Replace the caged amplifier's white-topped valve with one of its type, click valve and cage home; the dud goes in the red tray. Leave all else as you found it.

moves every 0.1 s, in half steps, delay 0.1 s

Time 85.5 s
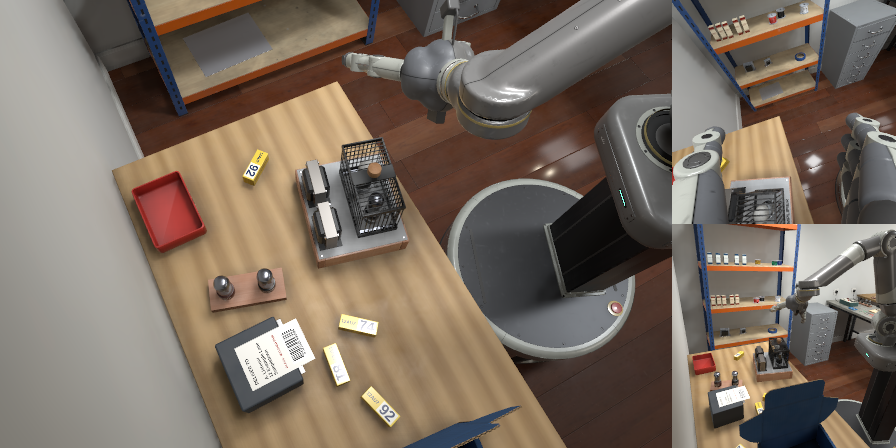C567 R540666391476566572597520514152t500408676i530590678m500590678r470590678e637573372

hold
B505500500
B518500500
B534500500
B544500501
B546500501
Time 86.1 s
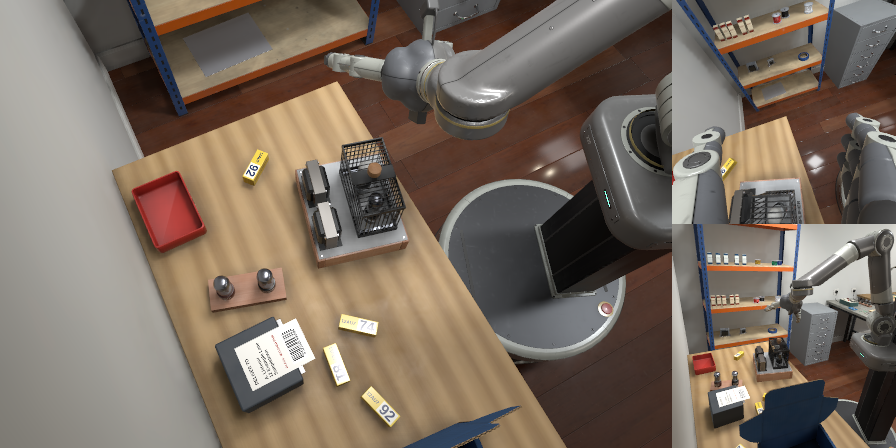C567 R527667390476566572597520514152t500408676i530590678m500590678r470590678e624573371

B539500500
B527500500
hold
hold
hold
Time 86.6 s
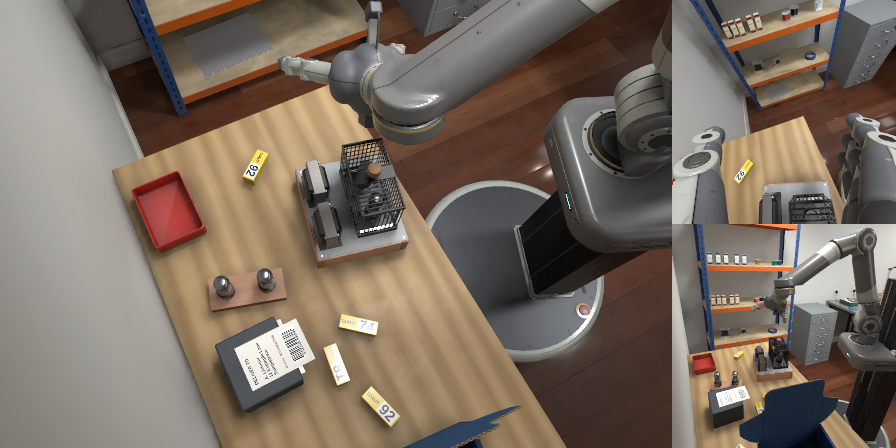C567 R515666389476566572597520514152t500408676i530590678m500590678r470590678e612573370

hold
hold
hold
hold
hold
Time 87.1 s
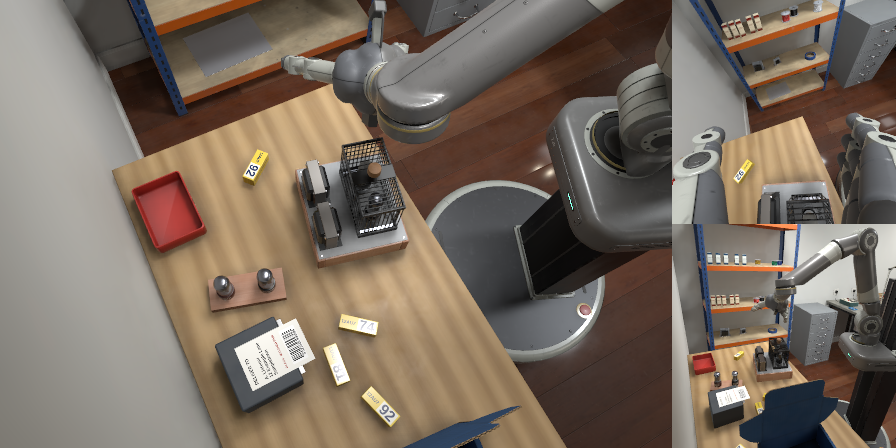C567 R515666389476566572597520514152t500408676i530590678m500590678r470590678e612573370

Ri500501500r500501500
Ri500507497r500507497
Ri500517491r500517491
Ri500524487r500524487
Ri500522487r500522487
Ri500517488r500517488
hold
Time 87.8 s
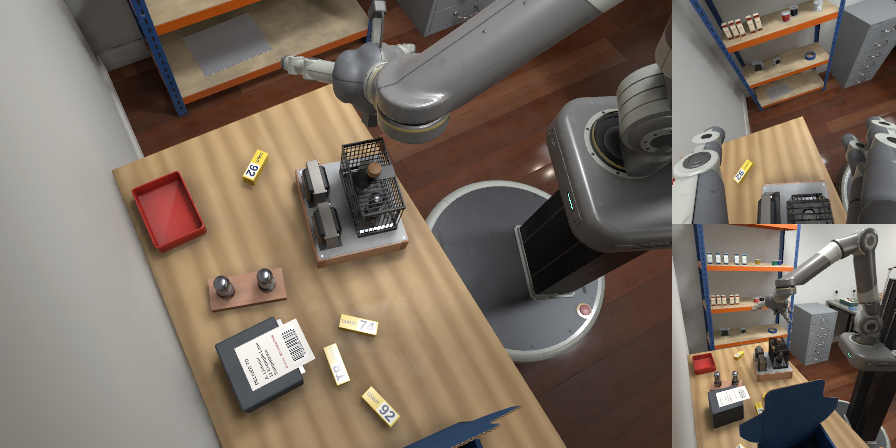C567 R515666389476566572597520514152t500407676i530618663m500590678r470618663e612573370

hold
Ri500505496r500505496
hold
Ri500505496r500505496
R502500500498504502500i500503497r500503497
R506498503495508506500
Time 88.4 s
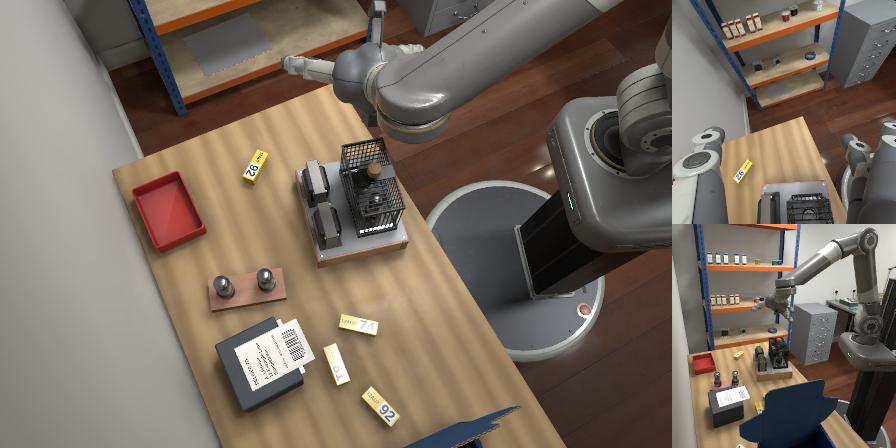C567 R515666389476566572597520514152t500407676i530624658m500590678r470624658e612573370

R508498503493512507500i500502498r500502498
R510498503493514509500
R510498503491518513500
R514498504488522515500
R516496504486526517500
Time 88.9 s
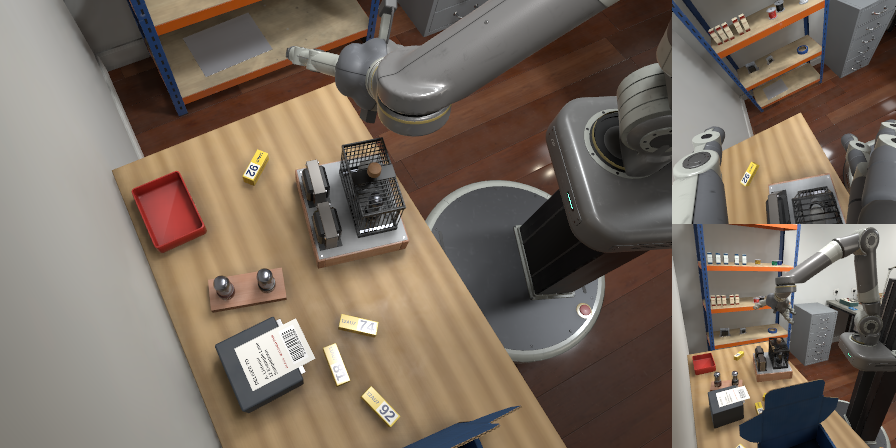C567 R518666390480569570595530498152t500407676i530623659m500590678r470623659e615572371

R518496504486528519500
R518498504486532521500
R520496504484536520500
R520494502481540522500
R522494498479542524500
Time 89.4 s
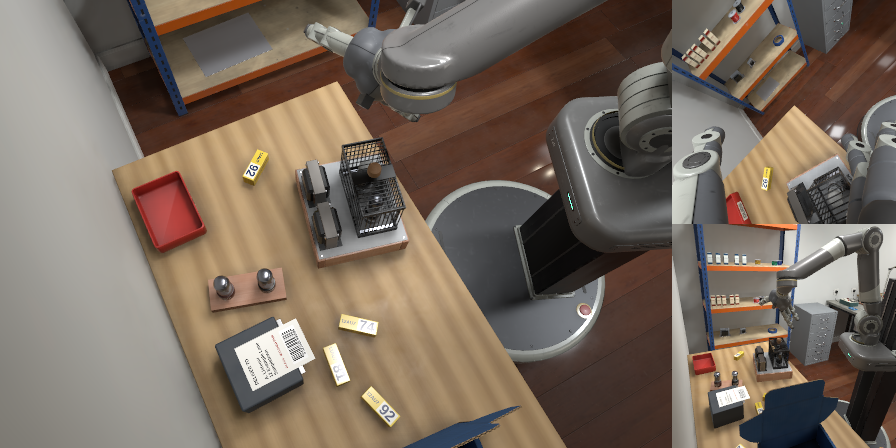C567 R523665391487576564582544465152t500407676i530623659m500590678r470623659e619571371

R523494496479546526500
R523494496479550528500
R521494494479552528500
R521490492479554526500
R521488490479556526500
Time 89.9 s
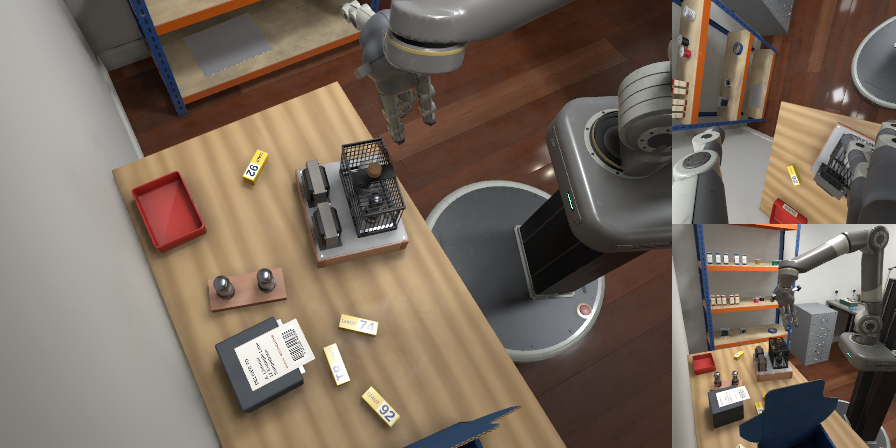C567 R529664389493585552542550424152t500407676i530623659m500590678r470623659e625570371

R517488488477558528500
R516488484477560528500
R516484482477562526500
R514482481475562523500
R512482481475564523500
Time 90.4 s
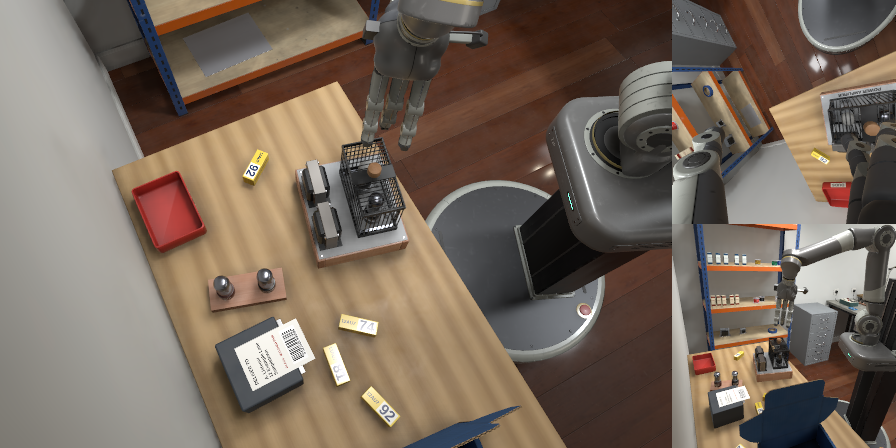C567 R534660384495594534473531409152t500407676i530623659m500590678r470623659e632569370

R510480479475566523500
R507478477474564521500
R505474474474564519500
R503472474474564517500
R501472474472564515500
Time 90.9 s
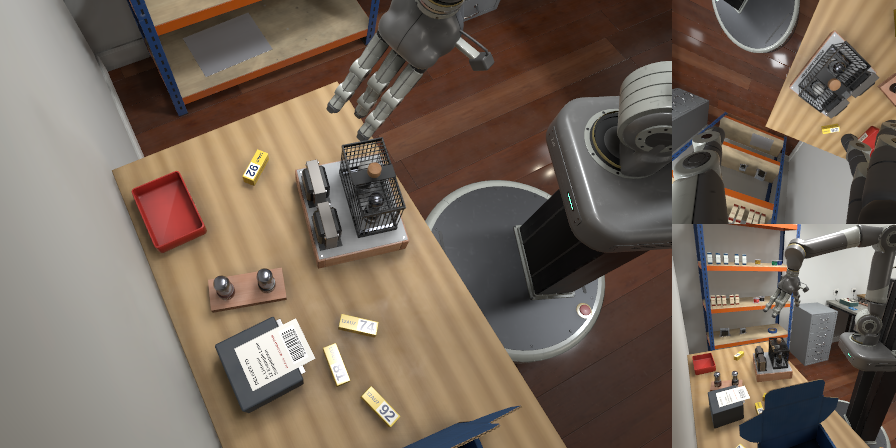C567 R536654378491598516423504436152t500407676i530623659m500590678r470623659e640568368

R501470476472562515500
R499468476472560513500e526500485
R499466476471558511500
R497466475471556509500
R494466477473552509500
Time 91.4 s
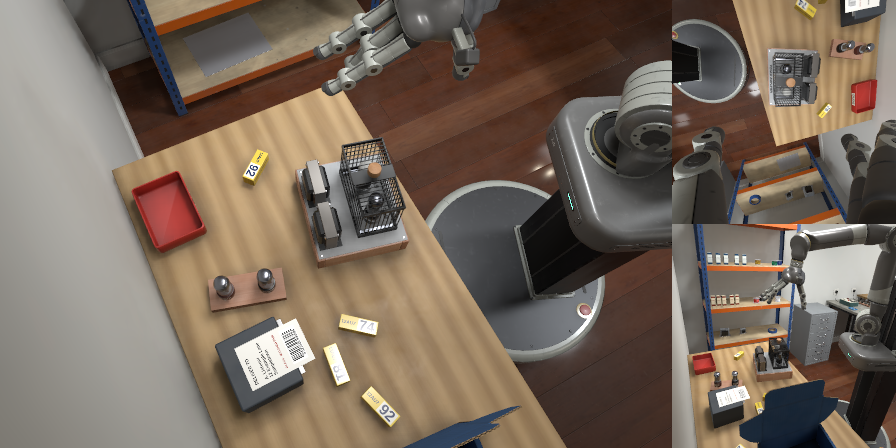C567 R536645370483598497402482492152t500407676i530623659m500590678r470623659e646568365

R494464479473550507500
R494464479471548507500
R494464481473544505500
R496466483475540503500
R494468483475538503500
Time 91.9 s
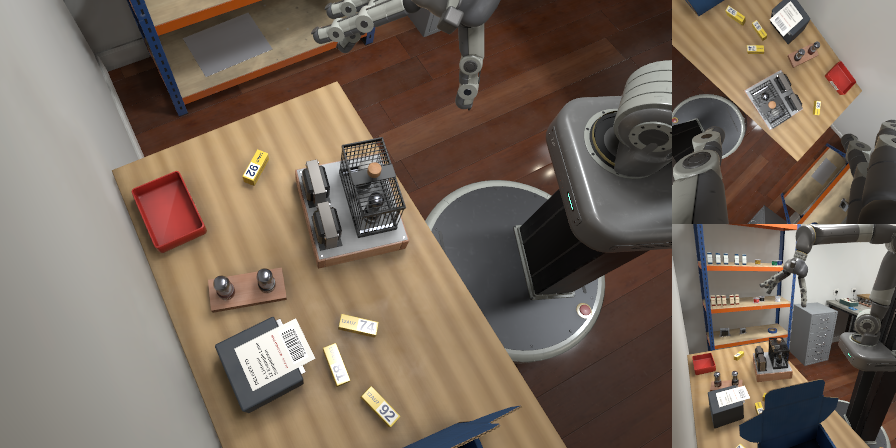C567 R534635364472594483411481542152t500407676i530623659m500590678r470623659e652569363

R496468483475534503500
R495470487478530502500
R495472489480528502500
R495476489482524502500
R499480490486520500500
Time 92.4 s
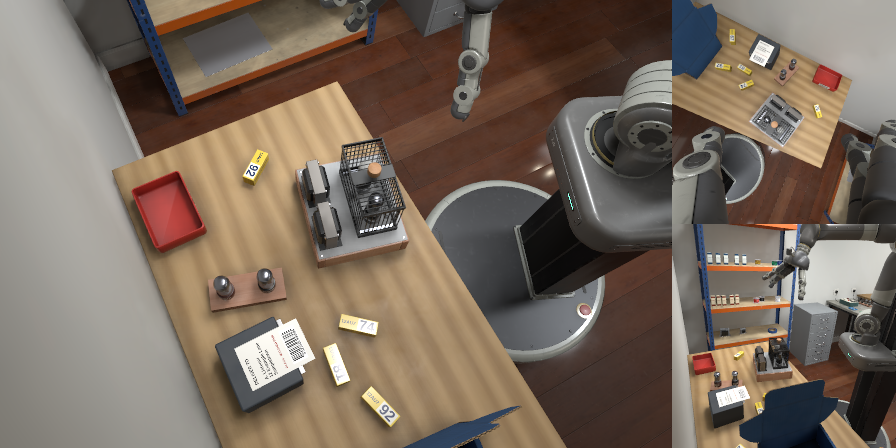C567 R532627360463589473429492570152t500407676i530623659m500590678r470623659e655569360

R499482492488516501500
R497486494488512501500
R498490498492508499500
R500492498496506500500
R500496498
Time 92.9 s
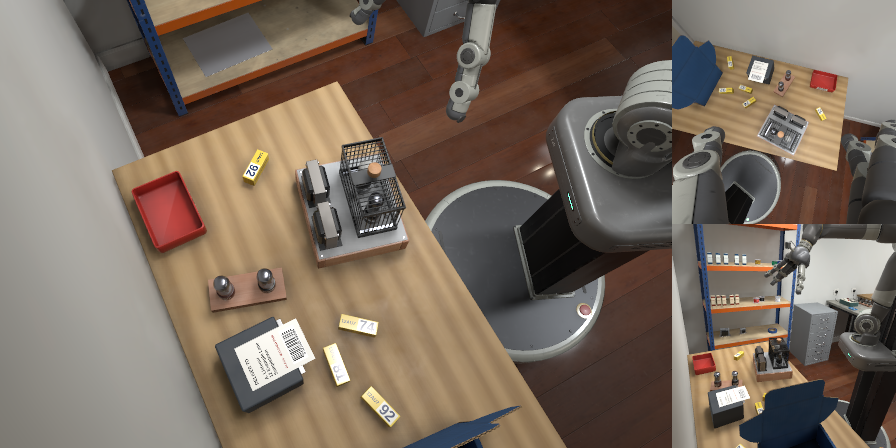C567 R532622358460586469439500579152t500407676i530623659m500590678r470623659e656570359

hold
R498502500498500500500
hold
hold
R502518502t500507500i500502498m500494500r500502498
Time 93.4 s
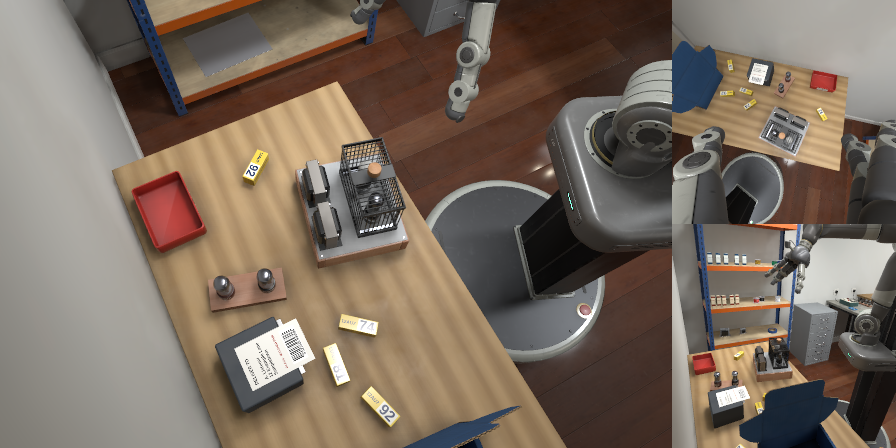C567 R531622358459586469440500580152t500407676i530623659m500590678r470623659e656570360

R502542502t500512500m500488500
R500570500t500511500m500489500
R500592500t500510499m500490499
R500606500t500508499m500489499
R500612500t500507500m500489500
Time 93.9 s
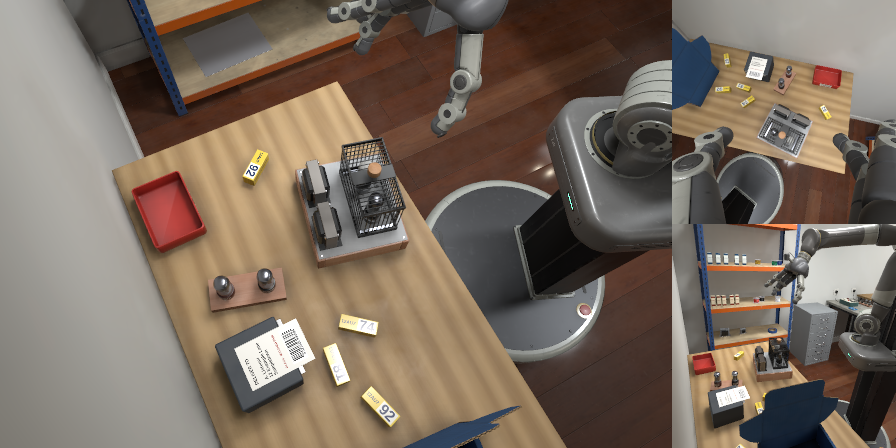C567 R532640358459586469440501580131t500421676i530622659m500576678r470622659e655569360

R500610500502500502500t500506500m500488500
R502602502t500507500m500487500
R502584502t500507500m500488500
R500564502t500508499m500488500
R500542500t500508499m500488500
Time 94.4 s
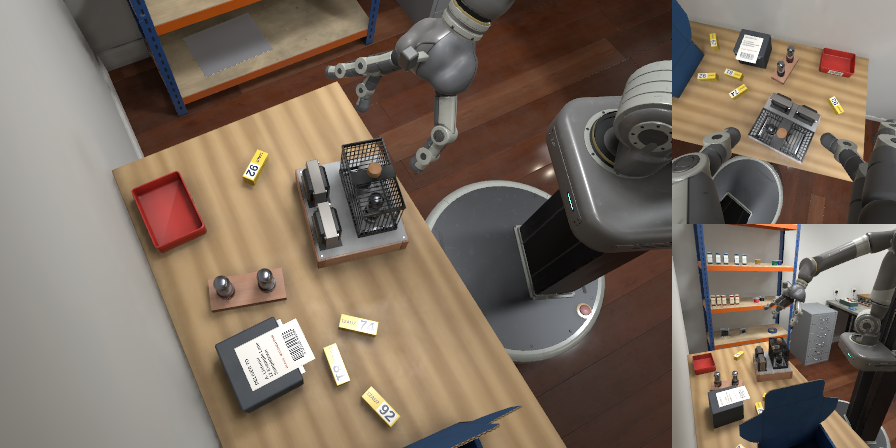C567 R531669358459586469440500580101t500432676i530622659m500556678r470622659e649568364

R502524500t500509500m500488500
R502512500t500509500m500495500
Rt500510500m500495500
Rt500510500m500496500
Rt500510500
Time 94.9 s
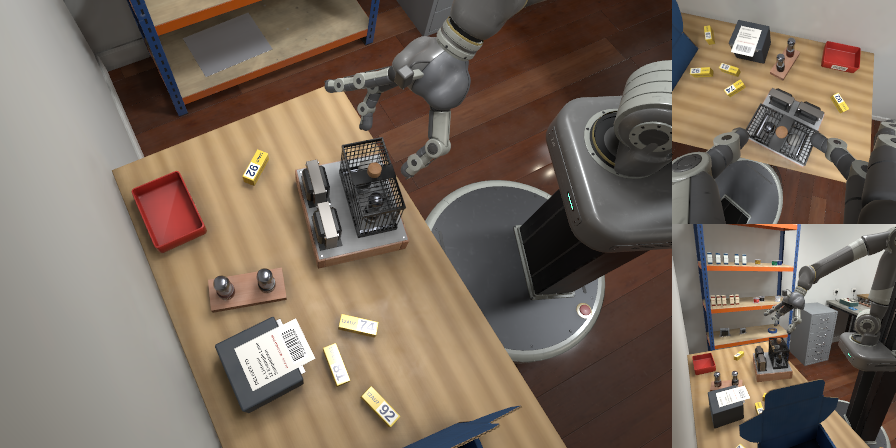C567 R532672358459586469440500580080t500443676i530622659m500546678r470622659e647568365

Rt500511500
Ri500501499m500486498r500501499
Rt500502500i500503497m500499500r500503497
Rt500506499i500502498m500492499r500502498
Rt500502500i500504496m500507501r500505496
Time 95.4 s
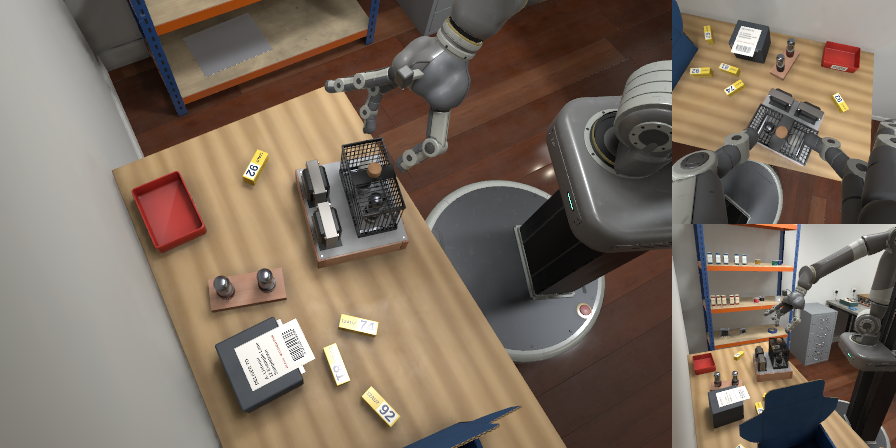C567 R532672358459586469440500580061t500453676i530621660m500537677r470621660e647568365

Ri500505496
R498502498t500503500i500504497m500497500r500503497
R491514491t500505500m500495500
R486528484m500495500
R489542487t500505500m500495500
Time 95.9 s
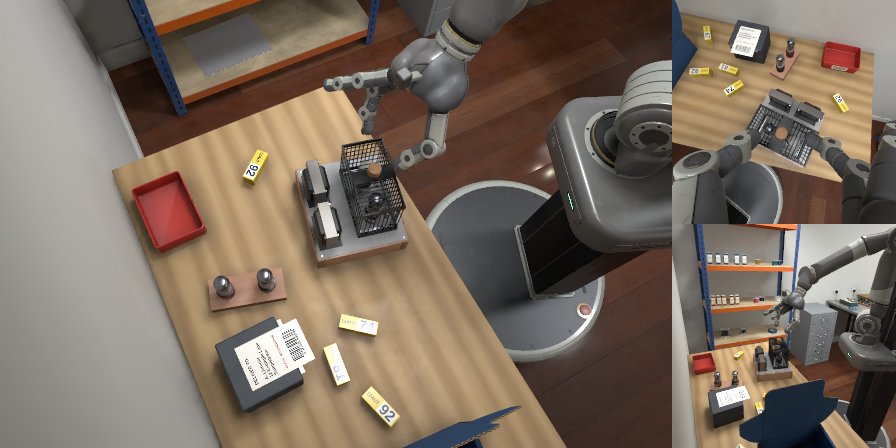C567 R530674357459586469440499580055t500458676i530624658m500536678r470624657e644568367

R497550494t500505500m500495500
R500552500t500505500
R500550502t500505500m500495500
R500538500t500505500m500496500
R500524500t500505500m500496500
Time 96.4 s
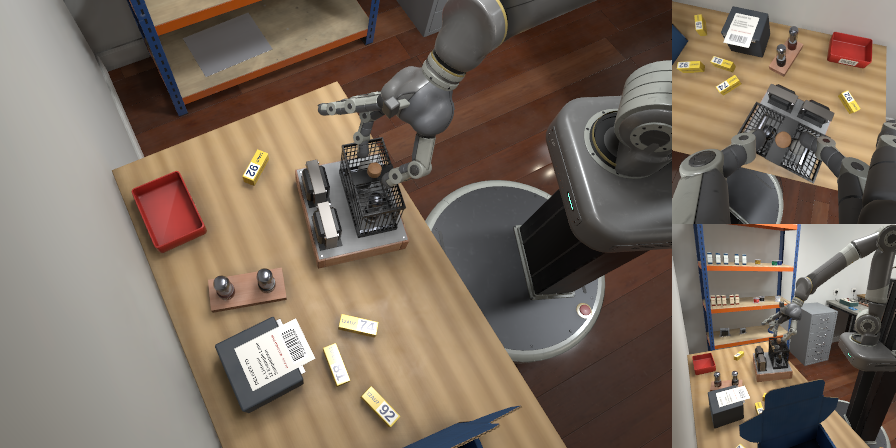C567 R529688356459586469440500580042t500464676i530623658m500530678r470624657e635568370

R502510500t500505500m500496500
Rt500505500m500496500
Rt500505500m500496500
Rt500505500m500496500
Rt500505500m500496500
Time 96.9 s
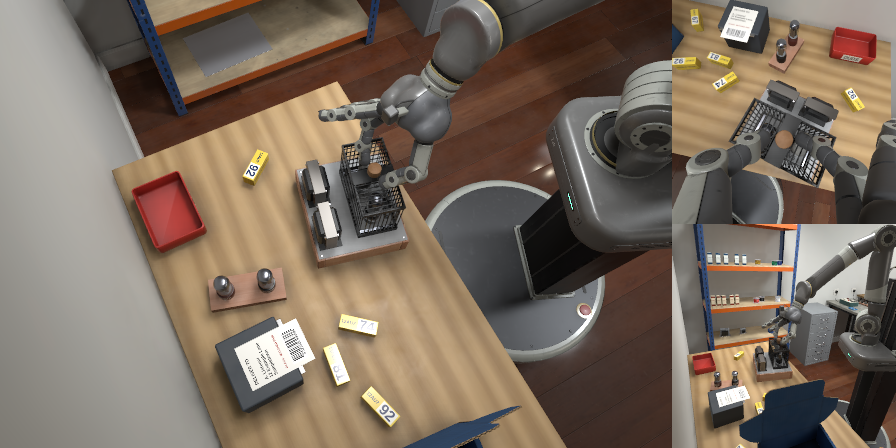C567 R529690356459586469440500580029t500472676i530623658m500524678r470624657e635568371

Rt500505500m500496500
Rt500505500m500496500
Rt500505500m500501500
Rt500505500m500501500
Rt500512496i500499500m500481493r500497503
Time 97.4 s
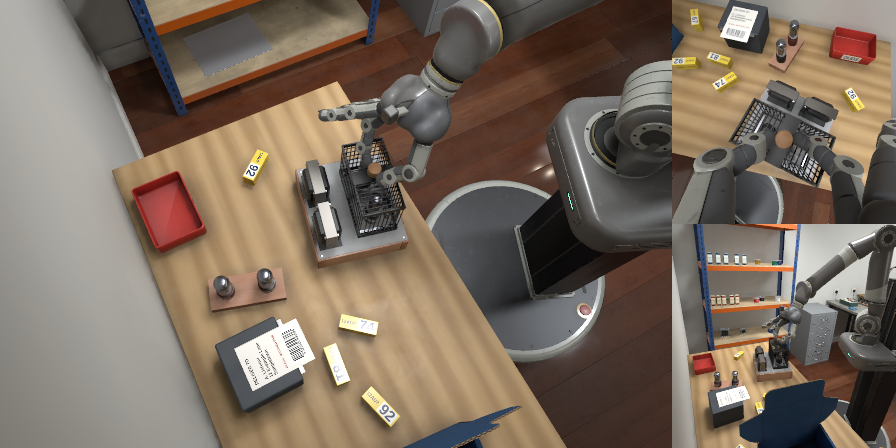C567 R530690355459586469440500580022t500477676i530623658m500522678r470624657e635568371

Rt500524489i500496503m500461481r500493506
Rt500533482i500493506m500449468
Rt500533482i500493505r500492506
Rt500534481i500494504m500450468r500492506
Ri500495504r500492506
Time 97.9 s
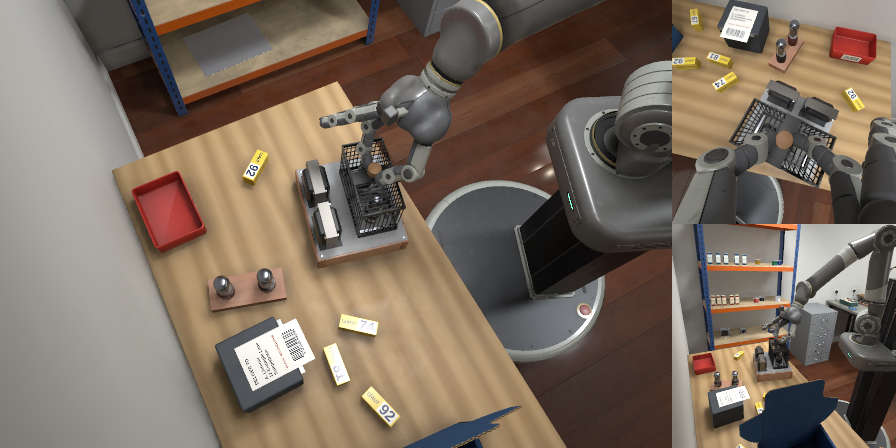C567 R529690355458586469440499580016t500480675i530612667m500519677r470615665e635568371

Rt500533482i500492505r500492505
R500494502i500492505r500492505
R500482502i500495503r500492505
R500470502i500496502r500492505
R502464500i500496502r500492504
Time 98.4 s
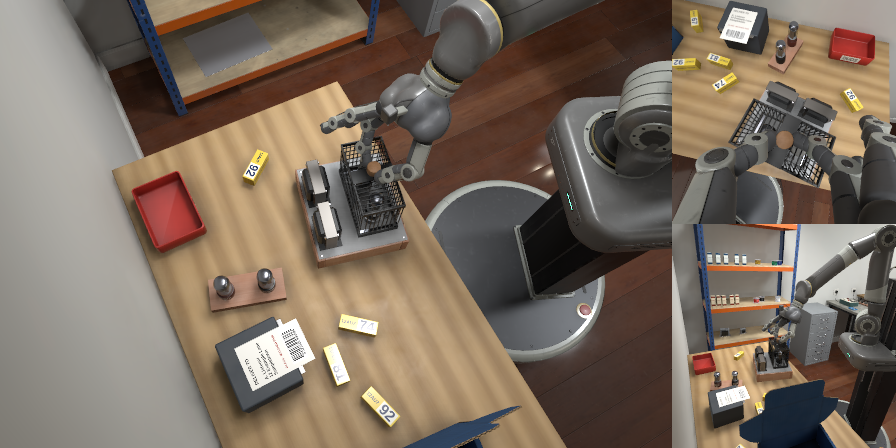C567 R529687356458586469440499580016t500480675i530604672m500519677r470603672e637568370

R500458500
R500438500i500496502
R502420498r500497501
R503412494e541502472
R507416473500496498500t500532483i500497501r500497501e541504470
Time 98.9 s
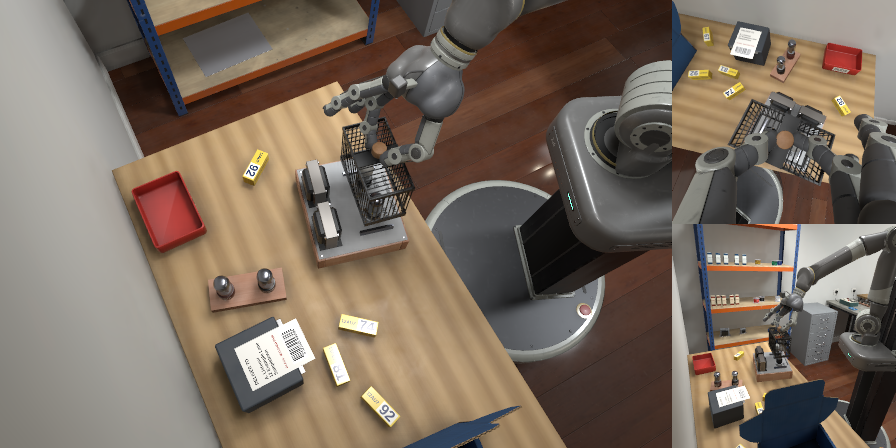C567 R530669355458586469440499580016t500480675i530599675m500519677r470596676e647568364

R519424440500490498500e543506473
R530450407498484500500
R536486389498482500500i500498501
R534526389500482500500
R533556397500482500500
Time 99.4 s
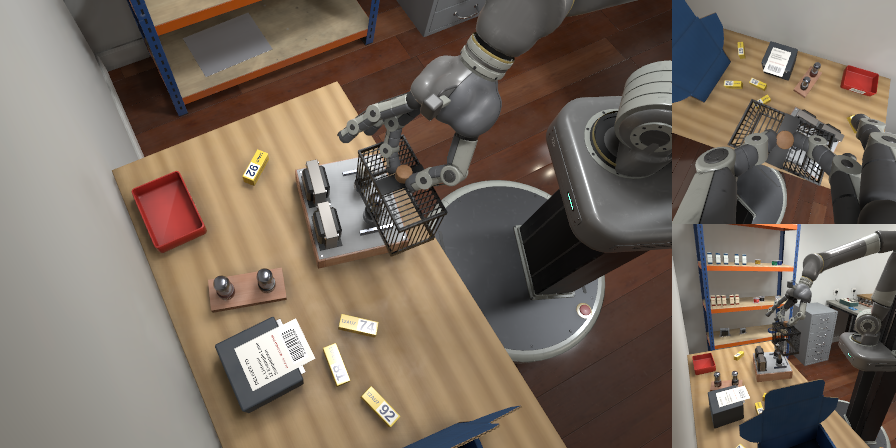C567 R538662328464586464429499570016t500480675i530595676m500519677r470594676e656570360

R530578407498484500500
R527594418498488500500
R522600432498490500500
R518600446498492500500
R512592465500494500500
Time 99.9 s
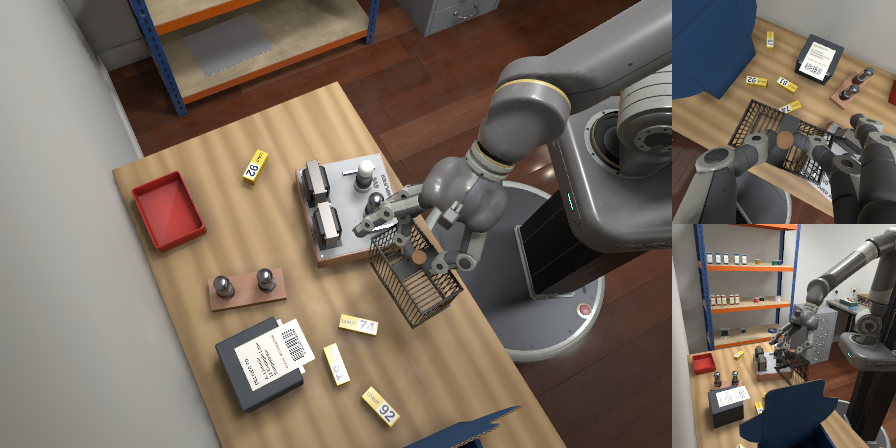C567 R545686309468586460422500562016t500480675i530595676m500519677r470594676e642568365

R506580485
R502564496
R502544502
R502526502
R500516502
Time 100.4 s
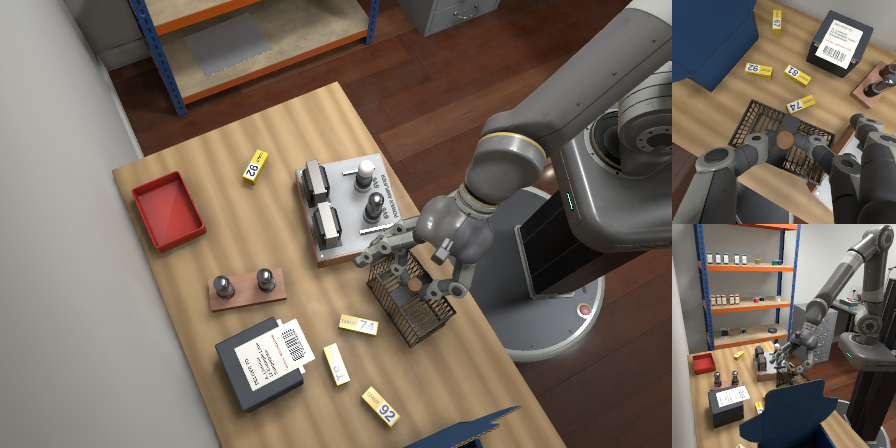C567 R545702307469586460421500561016t500480675i530595676m500519677r470594676e626570368

R500512502
hold
hold
hold
R500502502498500500500t500517493m500471487
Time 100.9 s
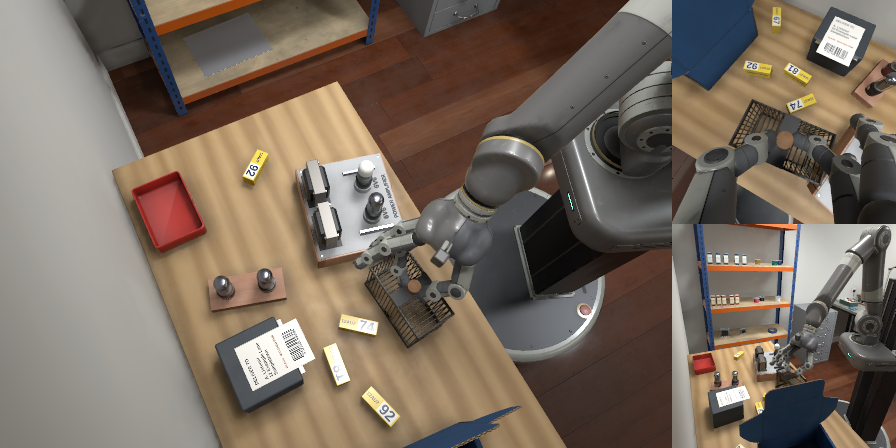C567 R545702307468586460421499561016t500480675i530595676m500519677r470594676e625570369

Rt500501500m500499500
R498500502t500499500m500501500
R498498500t500498500m500503500
R500480500t500497500m500503500
R500458504500498500500t500492500i500509496m500507500r500509496
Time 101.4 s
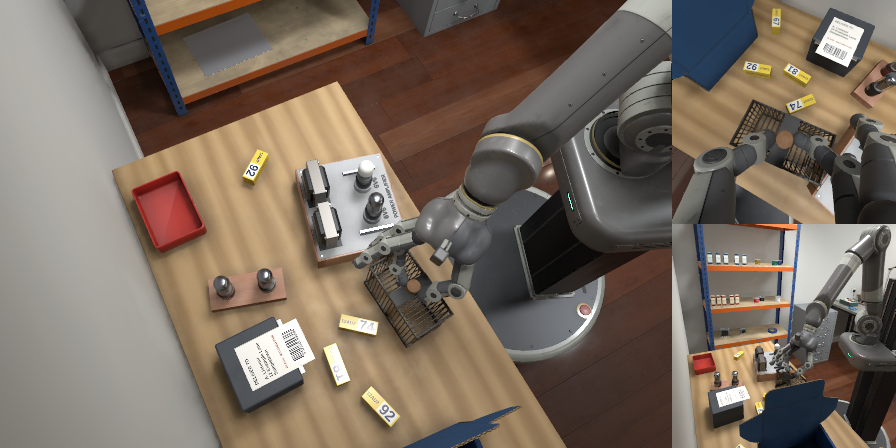C567 R545699307468585459421500561024t500476675i530595676m500523678r470594676e627570368

R493446529500494500500t500481500i500517491m500516500r500519490
R481450560500490502500t500481500i500518489m500517500r500520489
R468472593500486502500t500486500i500514491r500518488
R461496614498482502500i500512491r500513490
R458508622498480502500i500511491r500509492
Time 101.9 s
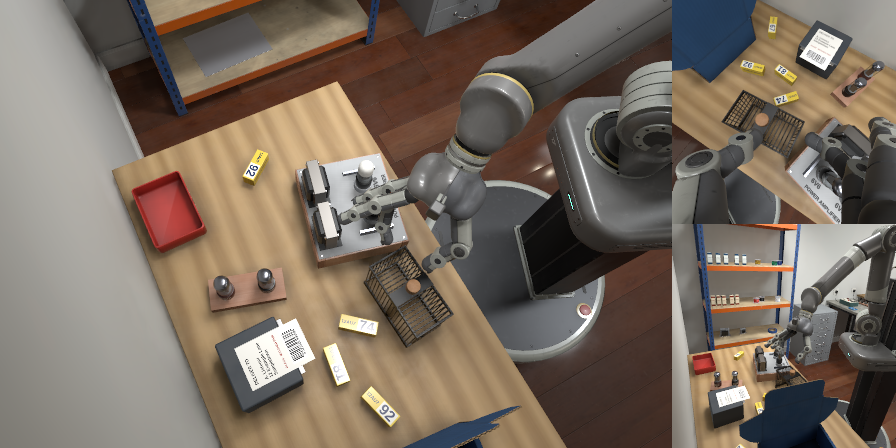C567 R538691329472584454414499551060t500458676i530618663m500541678r470620661e633569369

R460508622500482504500r500506495
R465508619500482504500
R466506611500482502500
R469506595500486502500i500505496
R476506574500490502500
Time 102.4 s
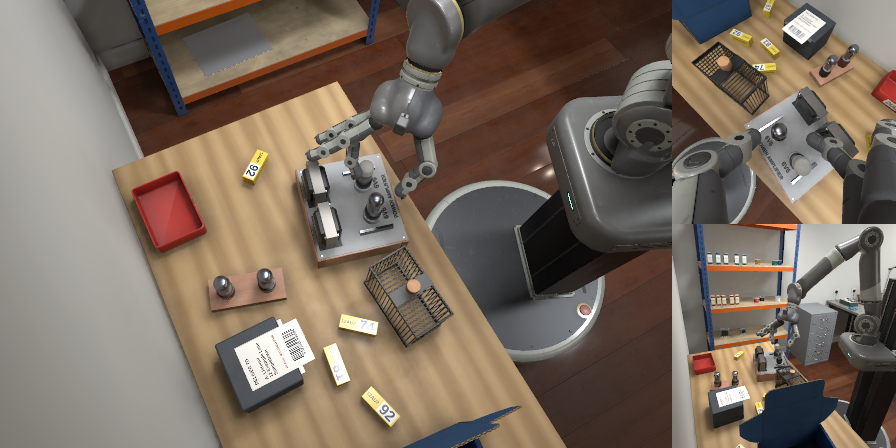C567 R529693359477583449407497536061t500457676i530621660m500541678r470624657e620571381

R485504549500492502500i500505496
R491502529
R497500512500498500500
hold
Ri500502498
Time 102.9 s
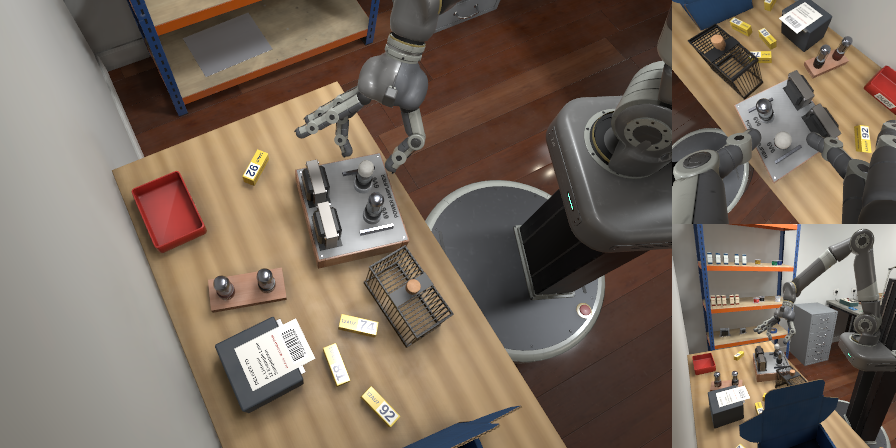C567 R527693364478583448406496533061t500457676i530623659m500541678r470624657e616573385

R500500500
R500500500
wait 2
R500516500t500505500i500502498m500495500
R498534500
R498544500m500495500e477512526
R500544500t500505500m500495500
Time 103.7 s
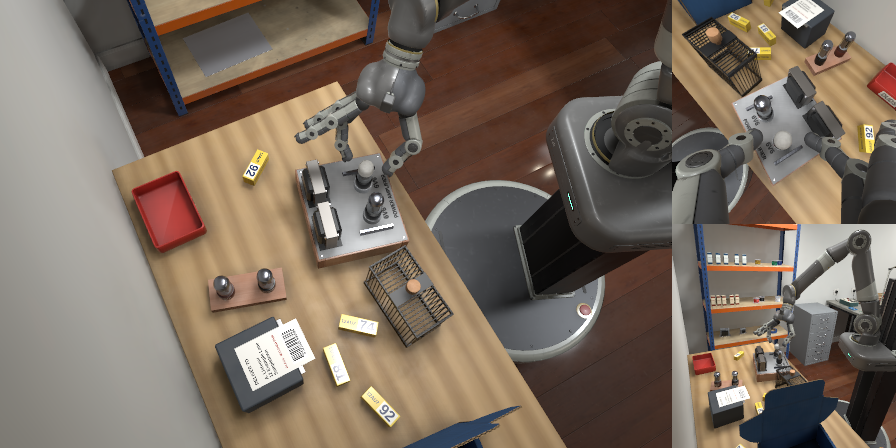C567 R527700364479583448406496533053t500461676i530622659m500537678r470624657e613575388

R502534502t500505500m500495500
R500522500t500505500m500495500
R500512500t500505500m500495500
Rt500505500m500495500
Rt500505500m500495500
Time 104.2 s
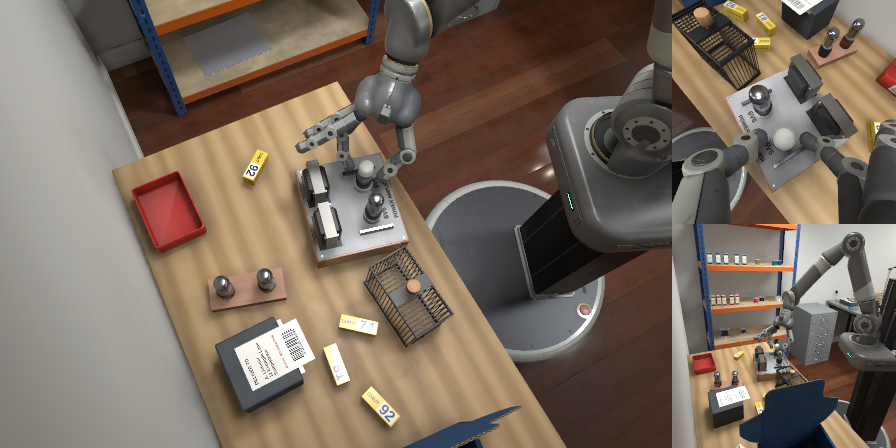C567 R527705364478583448406496533039t500467676i530622659m500530678r470624657e609577391

Rt500505500m500495500
Rt500505500m500495500
Rt500505500m500495500
Rt500505500m500495500
Rt500504500m500495500
Rt500501500m500499500
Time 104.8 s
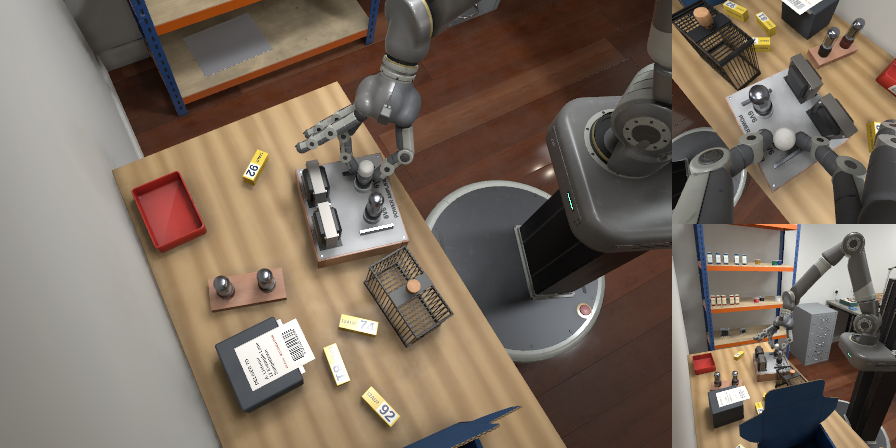C567 R527705364478583448406496533025t500474676i530622659m500523679r470624657e609577391

Rt500513496i500501499m500479492r500498501
Rt500526489i500497502m500461480r500495504
Rt500535482i500493505m500449468r500493506
Ri500492506m500451469r500492506
Rt500535482i500495504m500449468r500492506
Rt500534483i500498501r500492506
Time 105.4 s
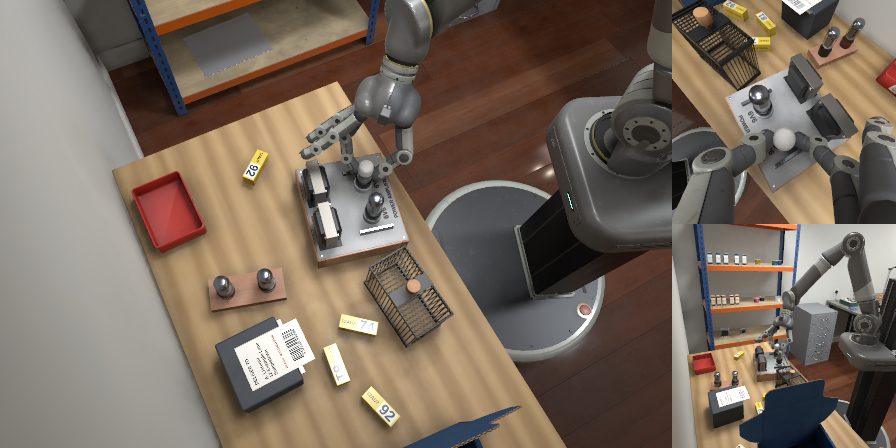C567 R527706364478583448406496533021t500477675i530609670m500521678r470614665e609577391

Rr500492505
R500496502i500499500r500492505
Ri500495503r500492505
Ri500493504r500492505
Ri500493504r500492505
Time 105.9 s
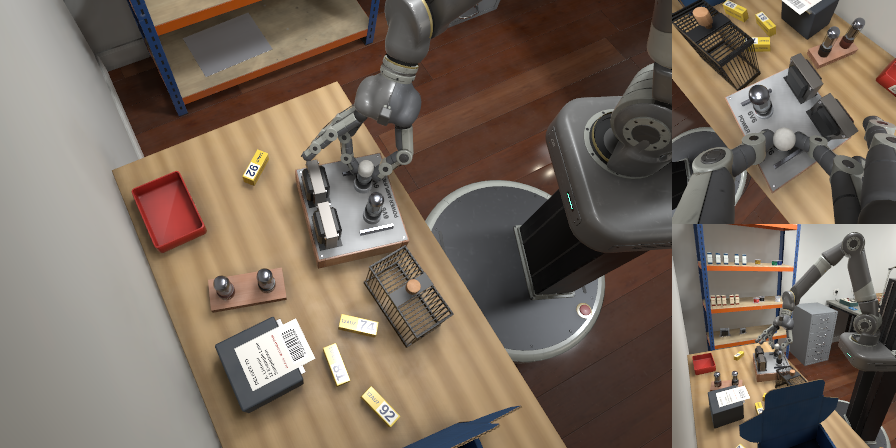C567 R527705364478583448406496533021t500477675i530605672m500521678r470604672e609577391

hold
Ri500496502r500497501
R500490502
R500480502
R502472502i500497501r500497501
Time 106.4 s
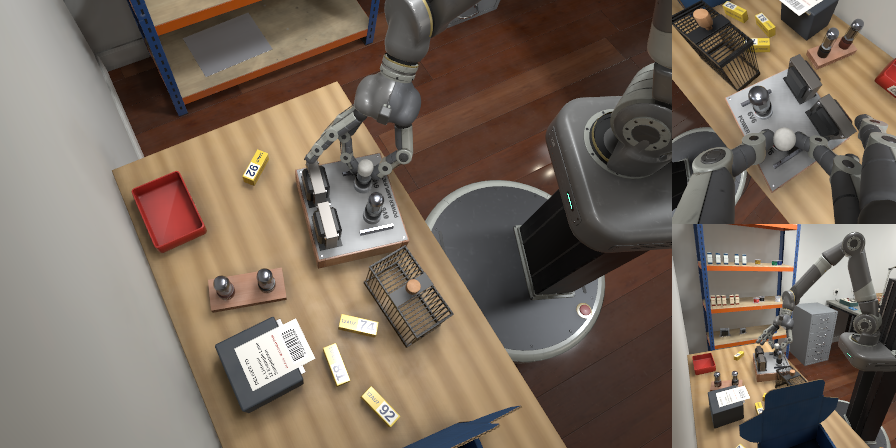C567 R527703364478583448406496533021t500477675i530599675m500521678r470598675e611576390

R502472500
R496464500500502500500
R484450498502504500500i500497501
R458444493502510498500
R419444489504518498500
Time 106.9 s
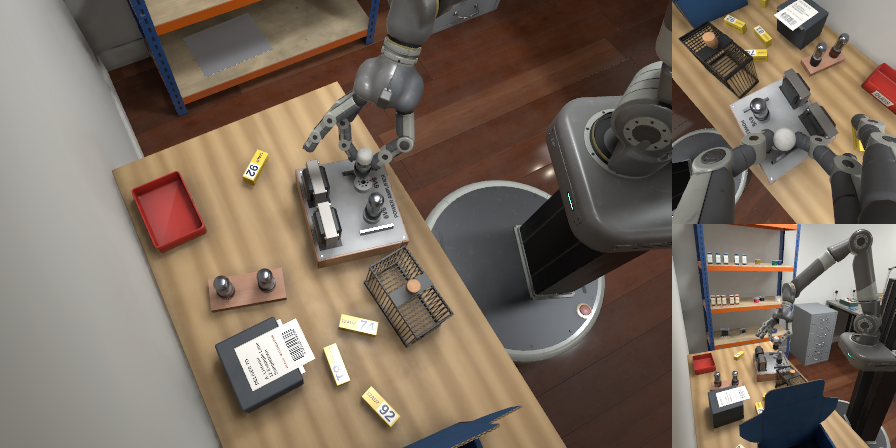C567 R520690364475584451408496539021t500477675i530595676m500521678r470595676e616573386

R389454484504526498500
R379464483504530498500
R375476484506530499500
R373488482506530499500
R371502482506532499500
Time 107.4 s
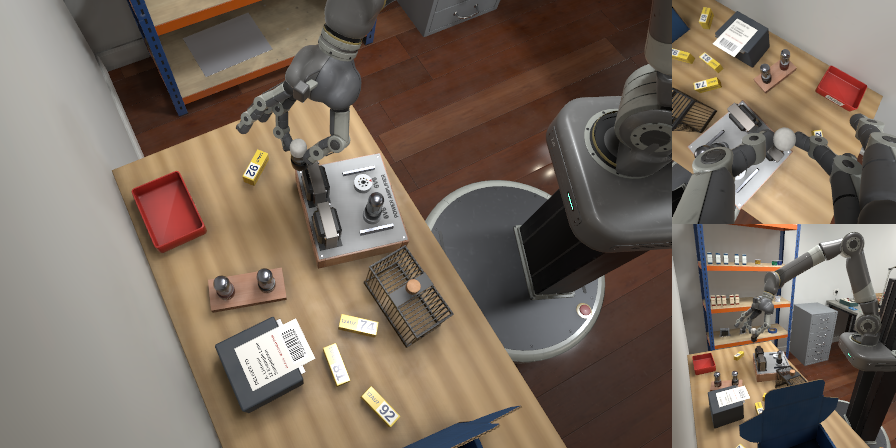C567 R489683360467587462420496560021t500477675i530594676m500521678r470595676e600579383

R371516482506532499500
R375530482504530498500
R377544485504530498500
R383554485506530499500
R391560484504528500500
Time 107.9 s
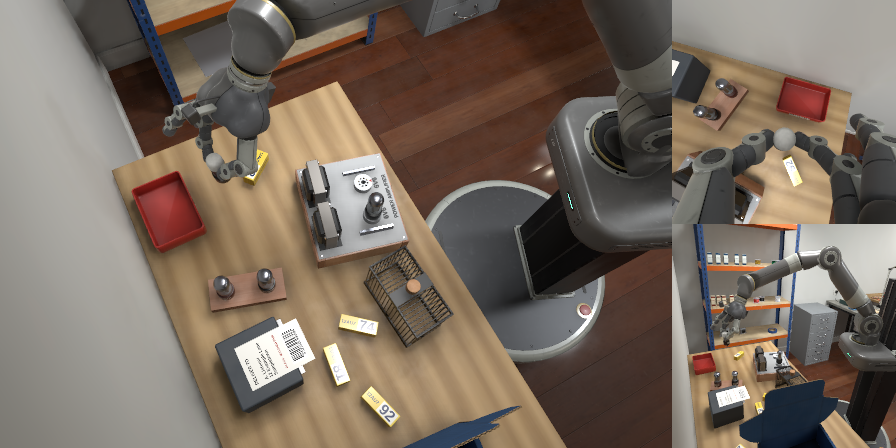C567 R452693355462590478442496582021t500477675i530594676m500521678r470595676e574597374

R407560486504524500500
R424552492504518500500
R444538494502514500500
R466526496
R482514500502504502500
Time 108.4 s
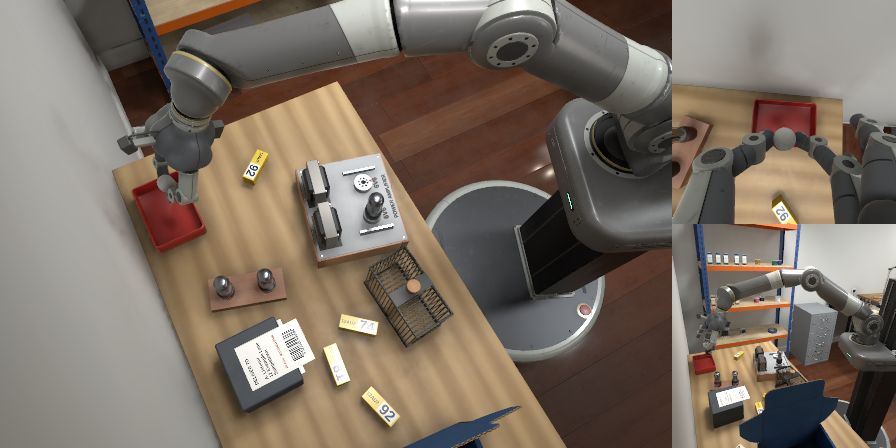C567 R436704353461591484453495588021t500477675i530594676m500521678r470595676e559617366

hold
hold
hold
hold
hold
R500500500
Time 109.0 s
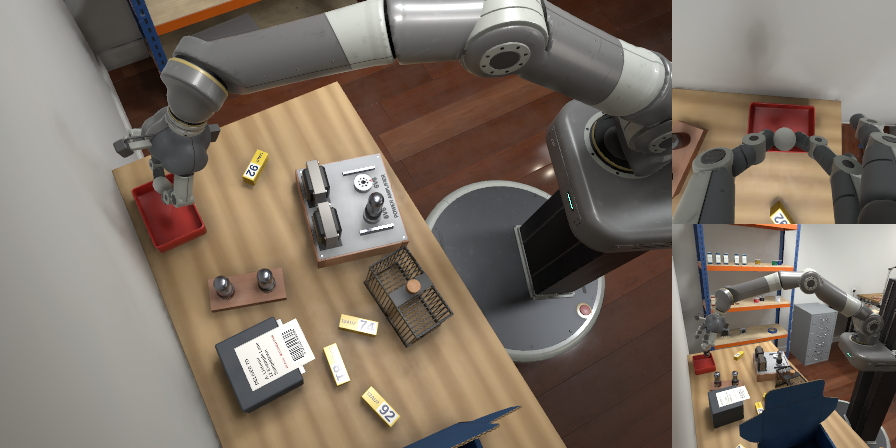C567 R435704353460590485454494589021t500477675i530594676m500521678r470595676e559618366

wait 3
R500520502t500532485m500452471r500499500
R500542502t500527488i500498501m500458477r500497501
R502554502t500522491i500496502m500465483r500496502
R500550502500498500500t500516494i500495502m500473488r500495502
R496536500t500511497m500481493r500497501
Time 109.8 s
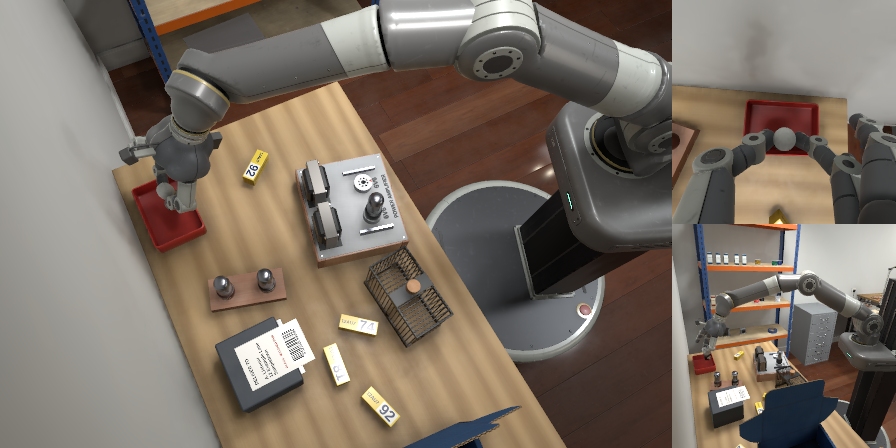C567 R435715354460591485454494588021t500476675i530591678m500521678r470591678e557622366

R489522495t500508498i500499500m500485495r500501500
R483512490t500507498i500502499m500487496r500503499
R479512490t500507498i500504499m500489496r500503499
R477516489t500506498m500490497r500502499
R479518488i500503499m500491497r500502499
